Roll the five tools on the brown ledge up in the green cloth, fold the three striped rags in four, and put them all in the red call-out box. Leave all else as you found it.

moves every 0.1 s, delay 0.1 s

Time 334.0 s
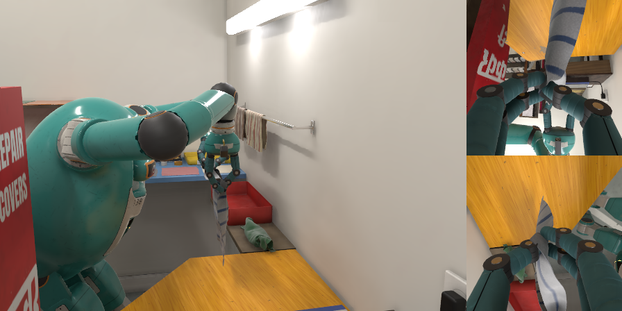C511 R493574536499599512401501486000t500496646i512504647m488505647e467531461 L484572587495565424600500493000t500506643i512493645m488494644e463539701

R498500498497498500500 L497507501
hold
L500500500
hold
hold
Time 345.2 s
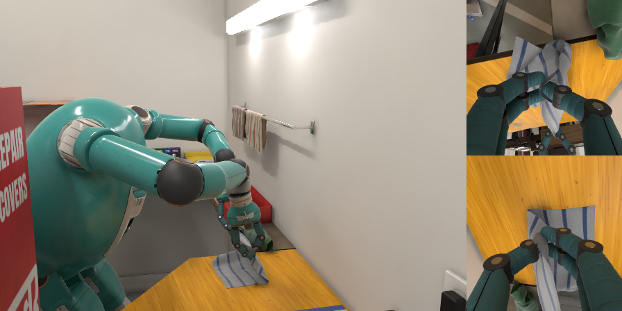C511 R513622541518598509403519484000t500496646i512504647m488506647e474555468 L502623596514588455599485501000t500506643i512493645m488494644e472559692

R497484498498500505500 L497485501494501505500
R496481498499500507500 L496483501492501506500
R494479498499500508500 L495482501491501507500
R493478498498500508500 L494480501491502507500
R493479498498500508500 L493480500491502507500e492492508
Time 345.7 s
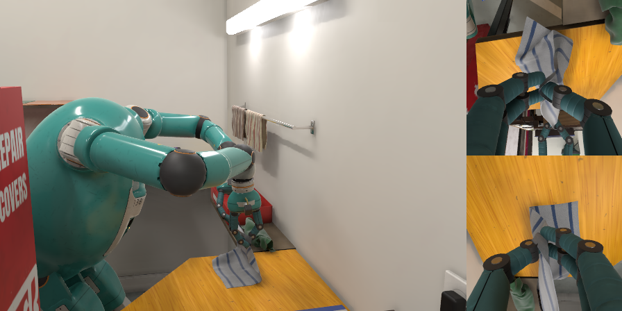C511 R510614541508599507402509483000t500496646i512504647m488506647e475551469 L500616596506583444600493501000t500506643i512493645m488494644e469555696

R492479498499499508500 L493481500491501507500e492493508
R492480497499499508500 L493481500490501507500e491496508
R491481497498500508500 L492482500490502507500
R491480498498500508500 L491482499491501507500
R490479498499500507500 L490481499491500507500
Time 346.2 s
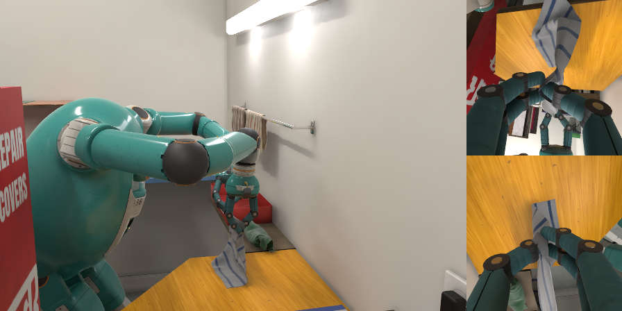C511 R505602539493600504402493483000t500496646i512504647m488505647e477546470 L495604595493572430600507497000t500506643i512493645m488494644e464552701

R489479498499499507500 L490479499491498507500
R489478498499499507500 L489479499491498507500
R488478498498500507500 L488479499490498507500
R487479497498500507500 L487479499490497507500
R486481497499499507500e500489501 L486481498491497507500
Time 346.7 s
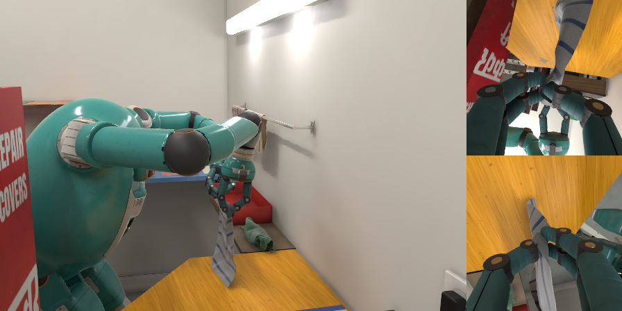C511 R498591538480598502403481483000t500496646i512504647m488505647e477541471 L488593594488558419598519499000t500506643i512493645m488494644e459551705

R484485497499499507500e498490498 L484485497491498507500
R482489496499500507500 L482489498491498507500
R480493496499500506500 L480493497492498507500
R478497496499500506500 L477498497494498506500
R476500496499499506500 L475501496496499505500
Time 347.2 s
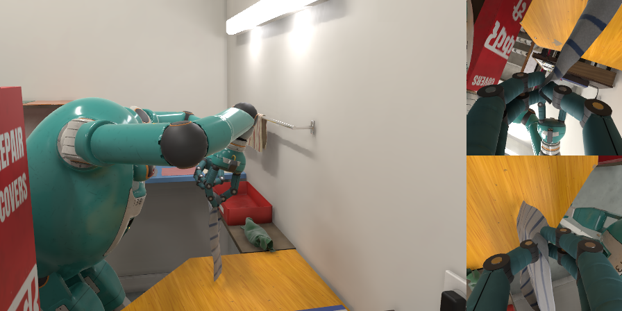C511 R488584536469595500407469482000t500496646i512504647m488505647e476537470 L478587593485543411595531499000t500506643i512493645m488494644e452552709

R476502495499500505500 L475502496497499504500
R480503496499500503500 L479503497498499503500
R484503497500500503500 L484503498498500502500
L492501499499500502500
R498500500
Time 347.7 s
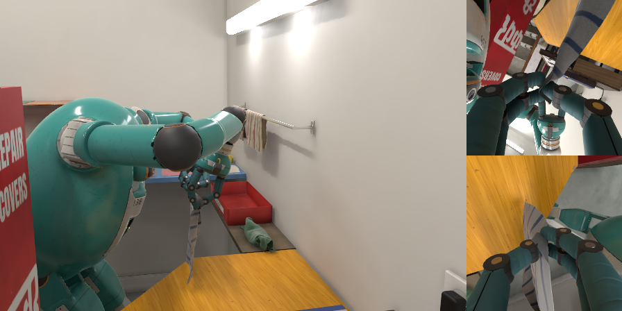C511 R477586534462593499409463482000t500496646i512504647m488505647e473537466 L467588591484538409593537499000t500506643i512493645m488494644e447552711

R500500500 L500500500
hold
hold
hold
hold
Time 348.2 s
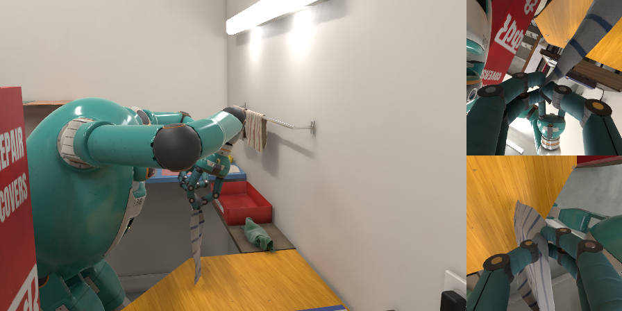C511 R477586535462593499409462482000t500496646i512504647m488505647e473538466 L467588591483538409593538499000t500506643i512493645m488494644e447552711

hold
hold
hold
hold
hold
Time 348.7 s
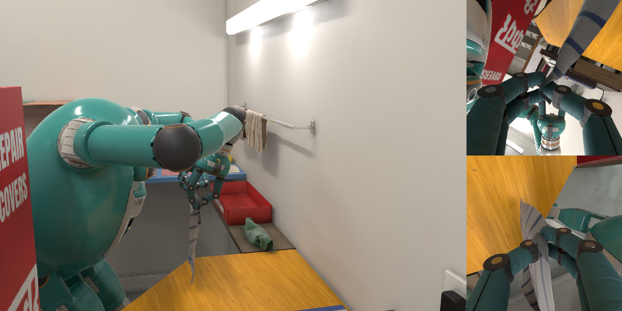C511 R477586535462592499409462482000t500496646i512504647m488505647e473538466 L467588591483538409593538499000t500506643i512493645m488494644e447552711

hold
hold
hold
hold
hold
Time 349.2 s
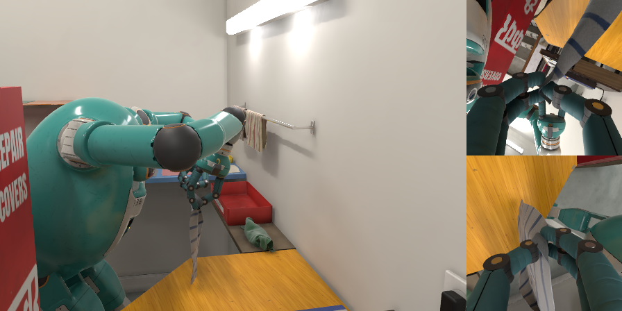C511 R477586535462592499409462482000t500496646i512504647m488505647e473538466 L467588591483538409593538499000t500506643i512493645m488494644e447552711

hold
hold
hold
hold
hold
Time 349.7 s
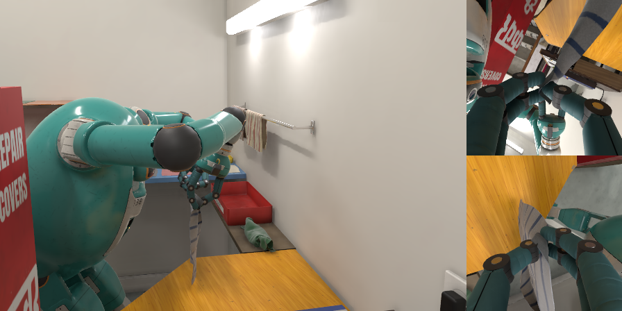C511 R477586535462592499409462482000t500496646i512504647m488505647e473538466 L467588591483538409593538499000t500506643i512493645m488494644e447552711

hold
hold
hold
hold
hold
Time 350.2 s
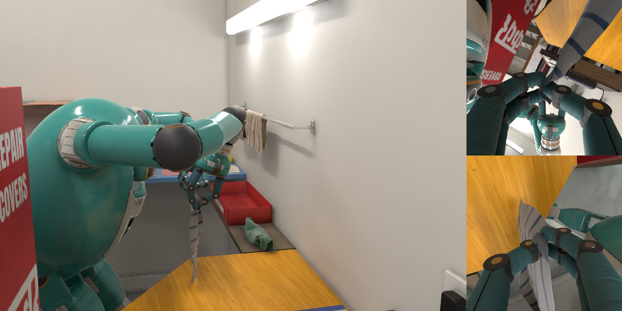C511 R477586535462592499409462482000t500496646i512504647m488505647e473538466 L467588591483538409593538499000t500506643i512493645m488494644e447552711

hold
hold
R501502500 L501503500
R503505501 L503506501
R505509501 L505509501
R506511501 L506510501500500499500
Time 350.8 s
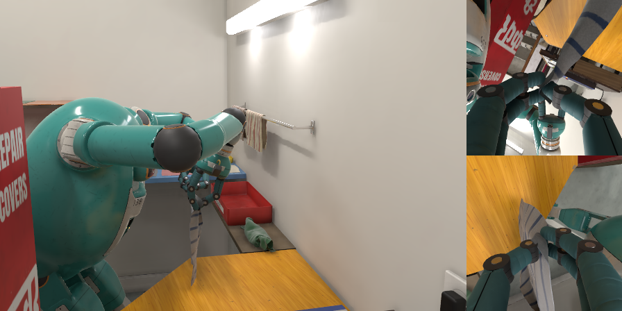C511 R478587535462592499409462482000t500496646i512504647m488505647e474538466 L468589591483538409593538499000t500506643i512493645m488494644e447553711

R507511501499499500500 L508512502
R509511502 L509512502
R510511502 L511511502
R512511502 L511511502
R512510502 L512510502500499500500
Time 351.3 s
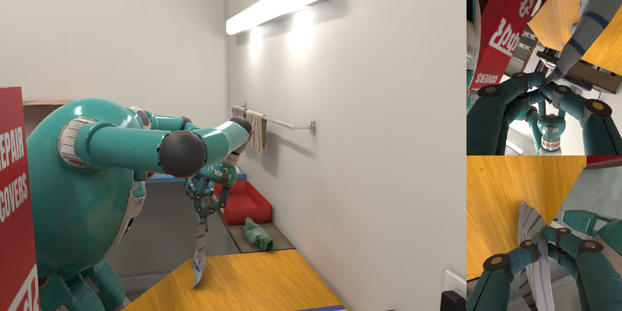C511 R482593536462592498409462482000t500496646i512504647m488505647e476542468 L472595592484538409593537499000t500506643i512493645m488494644e448558710

R513509502 L513509503
R514508503 L514508503501498500500
R514508503 L514508503
R515508502 L515507503
R515507502500500499500 L515507503501499500500
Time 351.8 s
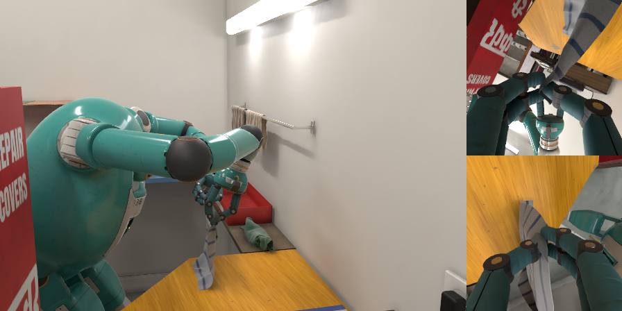C511 R489598537462592498409462482000t500496646i512504647m488505647e478545472 L479600593486539409593537501000t500506643i512493645m488494644e450562708

R515506503500500498500 L515506503501498499500
R516506503501500498500 L515506503502498498500
R517506503501500498500 L517506503502499497500
R518505503500500497500 L518505503502499498500
R518504504500500497500 L518504503502499498500
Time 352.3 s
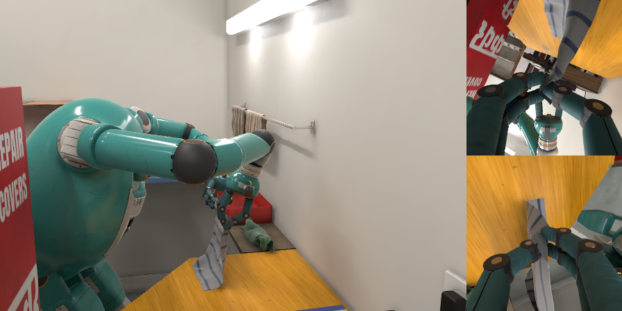C511 R498601538464593498408464482000t500496646i512504647m488505647e481547476 L488604594489541410594535504000t500506643i512493645m488494644e452564706

R518504503501501497500 L518504504502499498500
R517505503501500497500 L517505504502498498500
R516505503500500498500 L516505503501498497500
R515505503500500498500 L515505502501499497500
R513505502501500497500 L513505502502499498500
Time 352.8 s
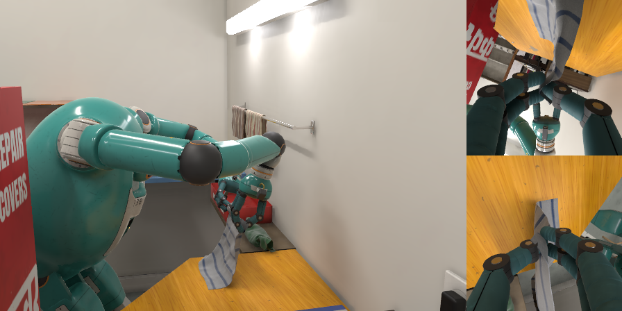C511 R508604540468595499407469482000t500496646i512504647m488505647e483548480 L498606596493544411595530507000t500506643i512493645m488494644e455565704

R510505501501500497500 L510505502502499498500
R507506501500501497500 L507506501502499498500
R505507501500500497500 L505507501502500497500
R504508501501500496500 L505507501503502496500
R503509501501500495500 L504508501503503496500
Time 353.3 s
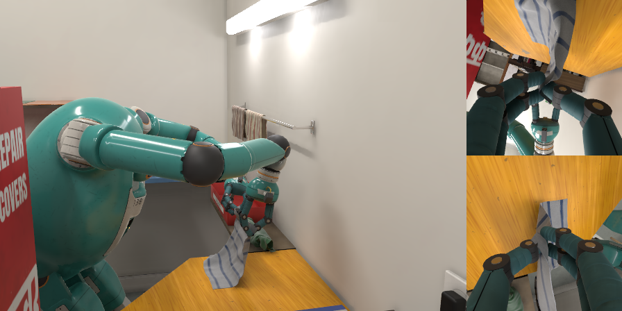C511 R513607541473596500405474482000t500496646i512504647m488505647e484549482 L503610597496547412596526509000t500506643i512493645m488494644e457566703

R503509500501500496500 L503509501503503496500
R502509500501501496500 L502510501503502496500
R502510500501501496500 L502510500503502496500
R501510500500500496500 L502510500503502496500
R501509500501500496500 L501509500503502496500
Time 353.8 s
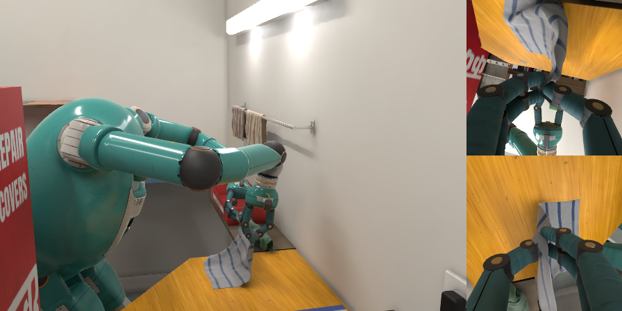C511 R515612541481598502403481482000t500496646i512504647m488505647e483551480 L505615597495552415598518506000t500506643i512493645m488494644e459568701

R501507500501500497500 L500507500502502497500
R500505500 L500505500
R499503500500500499500 L500503501501501499500
hold
L500499500500500500500
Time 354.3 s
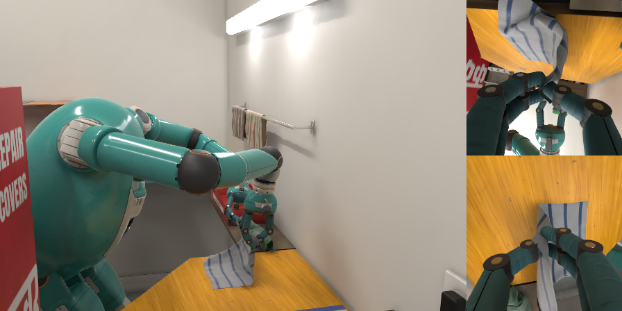C511 R515616542485599502403486482000t500496646i512504647m488505647e482553479 L505618597495555417599514503000t500506643i512493645m488494644e460568700

hold
L500500500
R499501499500500499500 L499501500502500499500
R497502499500500497500 L497502499504500498500
R495504499501500496500 L495502499506500497500
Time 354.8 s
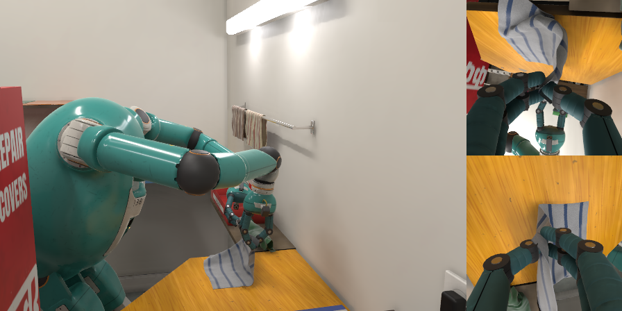C511 R515616541487599502402487482000t500496646i512504647m488505647e482553478 L505618597496557418599512503000t500506643i512493645m488494644e460568700

R494505498501501495500e494497490 L493503499509500496500
R493505498501501493500 L492504498511500495500
R492505498502500492500 L491504497511500495500
R491507498502500493500 L490505498511500495500
R492506498501501493500 L491504498511500494500e510485496
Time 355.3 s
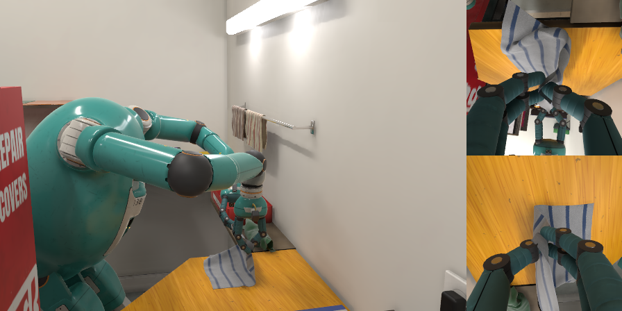C511 R512618541497600505402498482000t500496646i512504647m488505647e478552473 L501621596500569428600504505000t500506643i512493645m488494644e463561700

R492506498501501493500 L491504498512500494500
R492507498502501493500 L491504498512500495500
R493506498502500493500 L492504497510500495500
R493505498501500494500 L493504498509500495500
R494503499501500495500 L494503499508500497500
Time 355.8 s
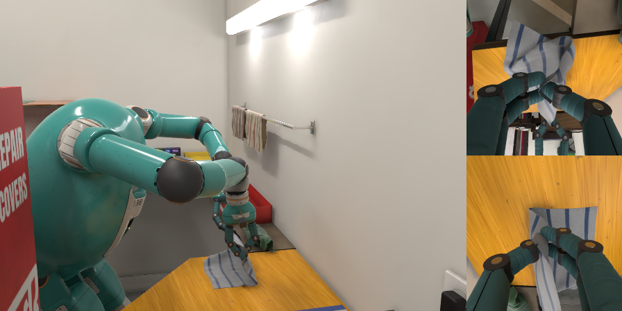C511 R507622540512599507402513483000t500496646i512504647m488505647e474554467 L497623595510582444600492505000t500506643i512493645m488494644e468556697

R496502499501500497500 L496502499506500498500
hold
hold
R500500500
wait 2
R500500500500500499500
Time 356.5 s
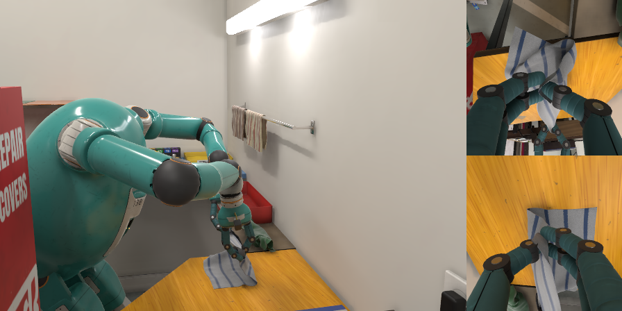C511 R506623540515598508403517484000t500496646i512504647m488505647e472555466 L495624595512586450599488504000t500506643i512493645m488494644e471557694

R499500500 L499501500
R498501499500501499500 L498501500499500499500
R496502498500501498500 L496502500498500498500
R493503498500500496500 L496502501497500497500
R492504498501500496500 L495504501497499497500
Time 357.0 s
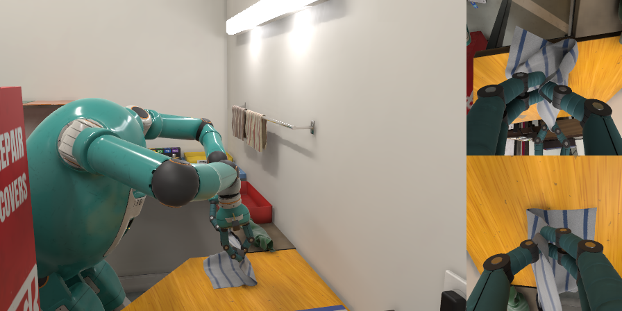C511 R505623540518598508403519484000t500496646i512504647m488505647e472555465 L495625595513585449599487504000t500506643i512493645m488494644e470558695

R491506498501500495500 L494505500496499496500
R491507498501500495500 L493506500496499496500
R491508498501501495500 L493506501496499496500
R491509498501501495500 L493507501496500496500
R491509498501500495500 L493508500496500496500
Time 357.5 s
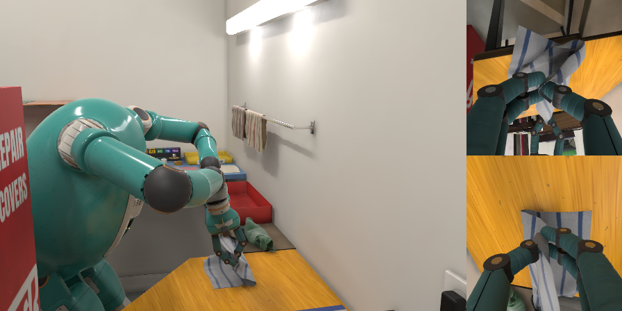C511 R500627539527596510405528485000t500496646i512504647m488505647e468558462 L491627594520580443598481507000t500506643i512493645m488494644e465562698

R491509498501500495500 L493508500496499496500
R491510498501501495500e494506497 L493508500496499496500
R491511499501500494500 L493509500496499496500
R491512499501500494500 L493511500496498496500
R491514499501500495500 L493512500496498497500
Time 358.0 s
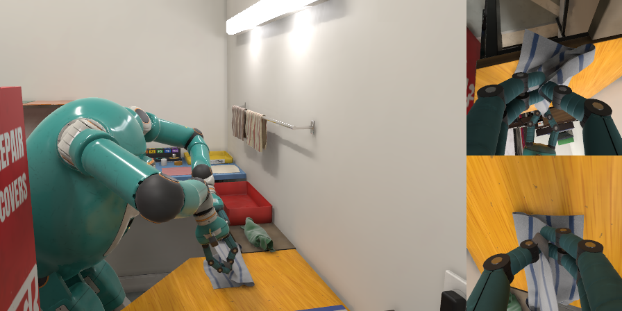C511 R496632538536593511408538486000t500496646i512504647m488505647e465562460 L488631594526574437596474509000t500506643i512493645m488494644e458569701

R493513498501501495500 L494511500496499497500
R494511499500500496500 L495510500497499497500
R495509499500500497500 L496507500498499498500
R497505499 L497504500499499499500e490510501
R498502500 L499502500
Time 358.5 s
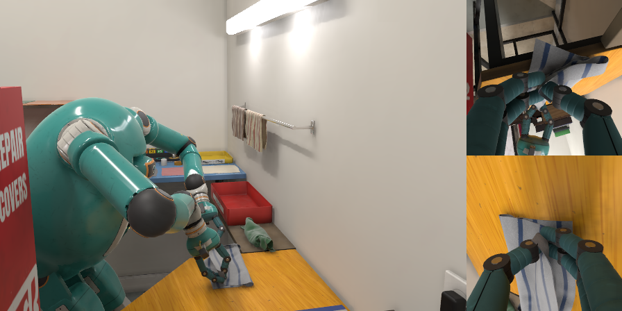C511 R492638538544589512412545487000t500496646i512504647m488505647e461569459 L485637594531568434594470513000t500506643i512493645m488494644e451577702

R500501500500500499500
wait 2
Rt500522487i500481490
Rt500513492i500490494m500491495 Lt500493496i500506497m500505498
Rt500495498i500506498m500505498 Lt500506500i500494500m500493501
Rt500482500i500517499m500515500 Lt500516503i500486502m500485503
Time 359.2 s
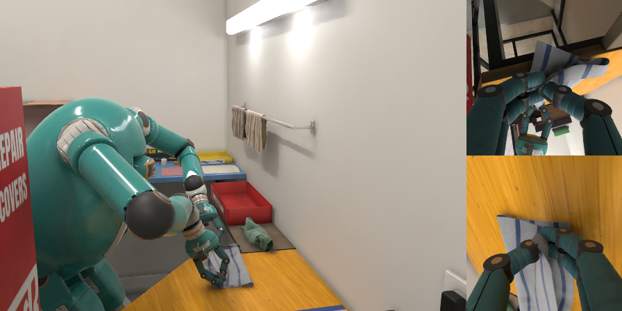C511 R492639538545589512412546487000t500496646i512504647m488506647e460570459 L485637594531568434594470514000t500506643i512493645m488494644e449579702

Rt500480501i500518500m500517501 Lt500518503i500485502m500484502
Rt500484501i500515501m500513501 Lt500512502
Rt500494500i500506500m500505500 Lm500495500
Rt500499500 Lt500501500i500499500m500499500
Rt500501500
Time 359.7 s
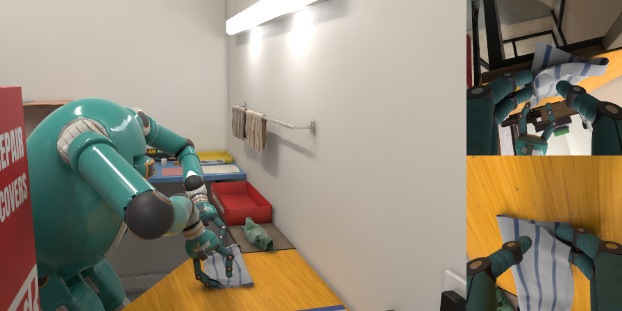C511 R492639538545589512412546487029t500476645i512522646m488522647e460570459 L485637594531568434594470514028t500523645i512478647m488478646e449579703

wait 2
R496498498500500502500 L496498502
R493496497500500503500 L493495505e490500506
R491493495500500504500 L490492508e484500508
R489491494499499506500 L488491510e483497510
R493488494499499507500 L491488512500501501500e488488511
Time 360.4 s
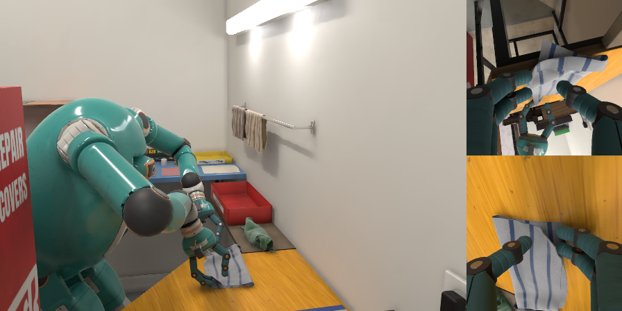C511 R488637536540591512410541487028t500477645i512522646m488522647e460567457 L481635596531568434594470514028t500523645i512478647m488478646e446578705

R497487495499499507500 L495487513500503503500e497477511
R501485495499500507500 L498486513500505505500e506466509
R502485496499500507500 L498487513501505506500e510461507
R504484496498500507500 L500486513501505506500e510461505
R504483497498499508500 L500486513501505507500
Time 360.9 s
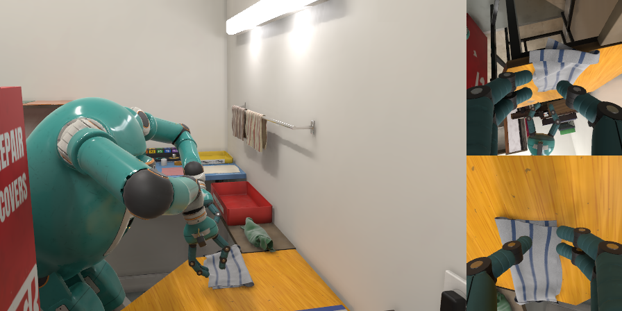C511 R487629533528595510406529485028t500477645i512522646m488522647e460558455 L479628603522571433597477507028t500523645i512478647m488478646e445565710

R505483498499499507500 L501486512500505506500
R505484498499500506500 L502487510500505505500
R504487498499500505500 L501490507500504504500
R504491499 L501493505500503503500
R502496500500500501500
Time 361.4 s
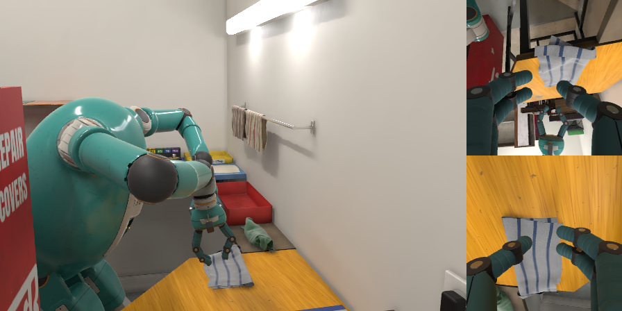C511 R489621532517598508403518484028t500477645i512522646m488522647e463551456 L479621609510573432599486499028t500523645i512478647m488478646e447549711

R501499500500500501500 L500499500
L499500500500500501500
hold
L500500500
R500500501
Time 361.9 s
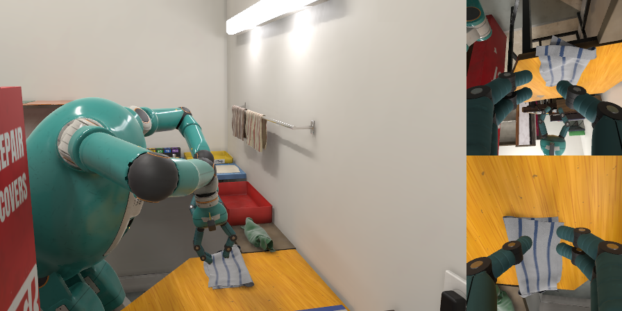C511 R490620532516598508403517484028t500477645i512522646m488522647e463550456 L479621609508573432599487498028t500523645i512478647m488478646e447548711

R500501504 L502500498501502499500t500496499i500503499m500503499
R502501507501500501500e506500505 L504500497503505497500t500499500i500501500m500499500
R503502510501500502500e509501508 L506500496504509495500t500496499i500503499m500503499
R504503513502499503500 L508500495505511494500t500501501i500500501m500500501
R504505516502499503500 L510500494505513494500
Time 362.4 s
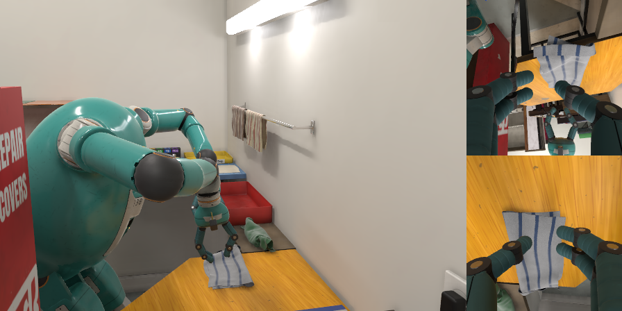C511 R491621536514599510402515484028t500477645i512522646m488522647e465551458 L481621608505576435598482488024t500521645i512480646m488479646e450549710

R504505517502500503500 L511500494506514493500
R504505517503500503500 L511500493506515492500
R505505516503500503500 L510500493506515492500
R504506515503500504500 L510501494507514492500
R503506515502499504500 L510501494507514492500
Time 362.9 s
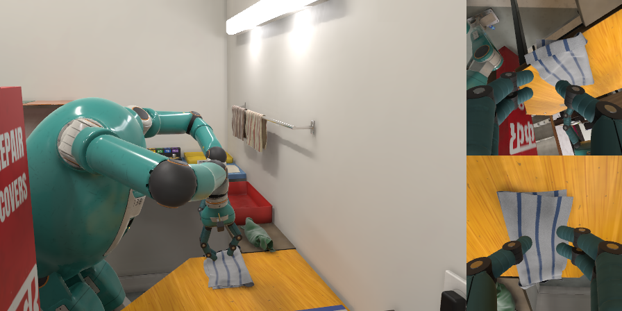C511 R493624544508599514402510484028t500477645i512522646m488522647e471555464 L486621605500582443587472460026t500522646i512479647m488479647e459552705

R503507514502499503500 L510501493506515492500
R503507514502500503500 L509502493506515493500e518500486
R502507513502500503500 L509503494506515493500
R502507512 L509503494507515492500
R502508512501500501500 L509503494507514492500
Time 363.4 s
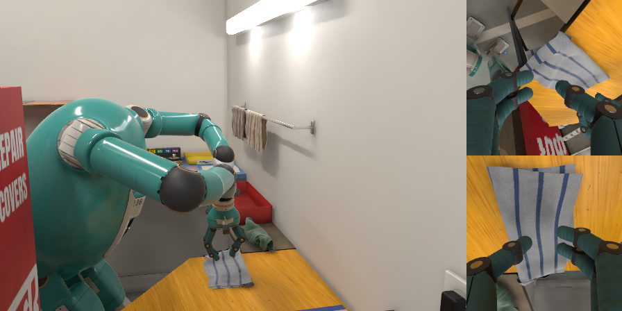C511 R494628552501598518401504483028t500477645i512522646m488522647e475560470 L492622601498589454568468434026t500522646i512479647m488479647e468553697

R502509511501500501500 L509504494506514492500
R502509511501500501500 L509506494506515492500
R502509511501500501500e505504510 L509507494506515492500
R502510510501499501500 L509507494506514493500
R501510509500499501500 L508507494507514493500
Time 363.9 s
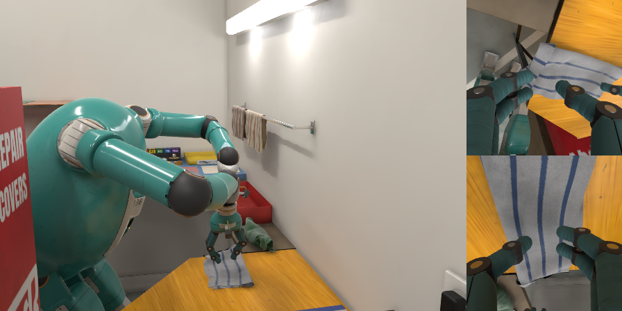C511 R496633558499598520401503483028t500477645i512522646m488522647e478564475 L497625598500594465542468415026t500522646i512479647m488479647e476554689

R501510508500500502500 L507508495506513493500
R501508507 L507507496505512493500
R501506505501500501500 L505506497504510495500
R500505503 L503504497503507496500
R500503502 L502502498
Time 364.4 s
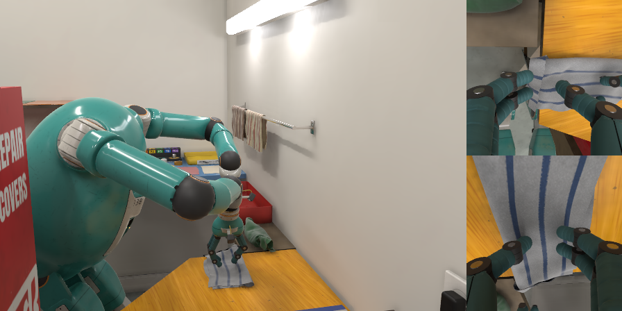C511 R496637562496598520402500483028t500477645i512522646m488522647e479567479 L500629596504597474519474405026t500522646i512479647m488479647e481556682

hold
hold
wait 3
R500502500
R500503500
R500503500
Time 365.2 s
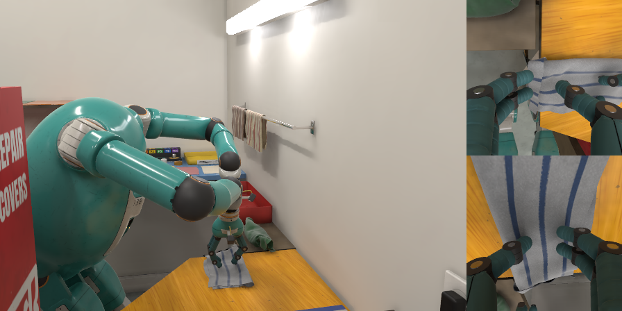C511 R496638562497598520402500483028t500477645i512522646m488522647e479568480 L501629596505597475517474405026t500522646i512479647m488479647e481556681

R500503499
R500504499
R500504499
R500504500
R500504500
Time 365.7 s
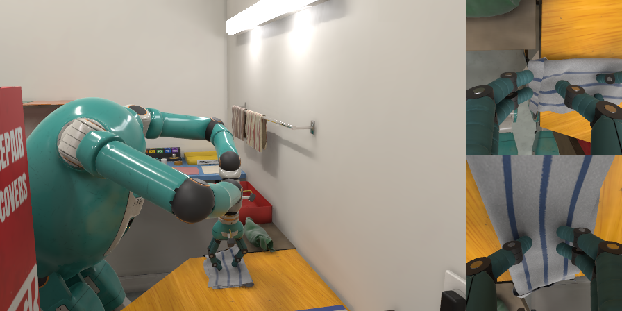C511 R496640562497598520402500483028t500477645i512522646m488522647e479569480 L501629596505597475517474405026t500522646i512479647m488479647e481556681

R500504500
R500504500
R500500500i500500501
hold
Ri500500501
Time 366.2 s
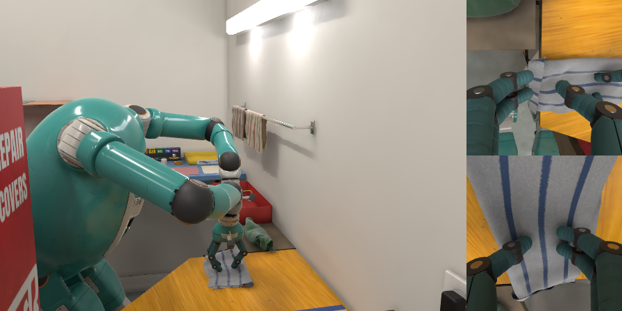C511 R496641562496598520402500483028t500477645i512522646m488522647e479569480 L500629596505597475517474405026t500522646i512479647m488479647e481556681

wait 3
L500501500
L500503499
L500505498
L501506498
L500507498
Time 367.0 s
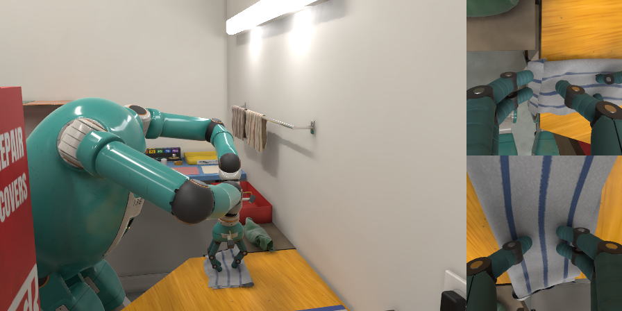C511 R496641562496598520402500483028t500477645i512522647m488522647e479569480 L501631595505597475517474405026t500522646i512479647m488479647e482557681

L500508499
L500509499
L500509499
L500508500
L500508500
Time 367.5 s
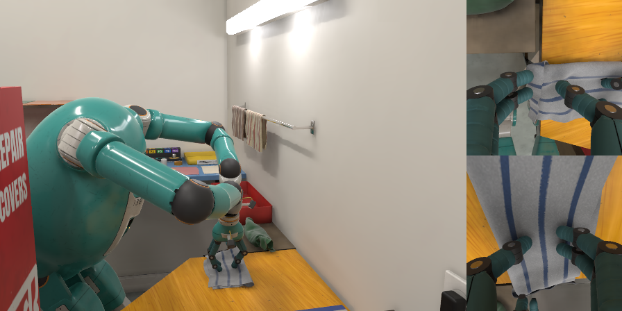C511 R496641562496598520402500483028t500477645i512522647m488522647e479569480 L501635595505597475517474405026t500522646i512479647m488479647e482560679

L500509500
L500510500
L500509501
L500508502
L500505503
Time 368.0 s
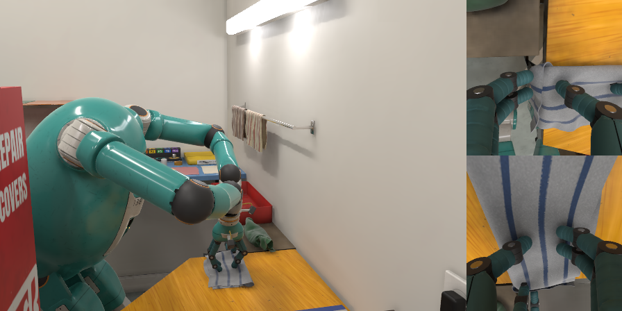C511 R496641562496598520402500483028t500477645i512522647m488522647e479569480 L501640595505597475517474405026t500522646i512479647m488479647e481562679

L499502504
L499501506
L498501508
L498500509
L499500510
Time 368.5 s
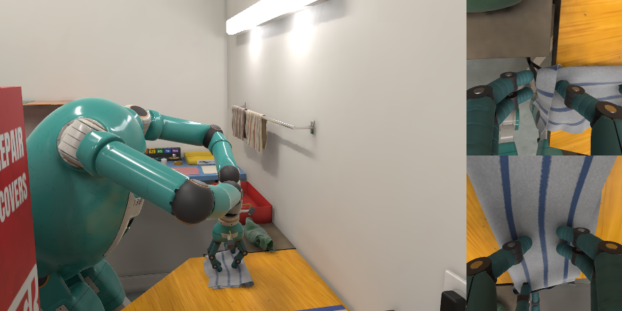C511 R496641562496598520402500483028t500477645i512522647m488522647e479569480 L500641598505597475517474405026t500522646i512479647m488479647e480563681

L499500510
L498500509
Ri500501501 L498500509
L498500509
L498500509
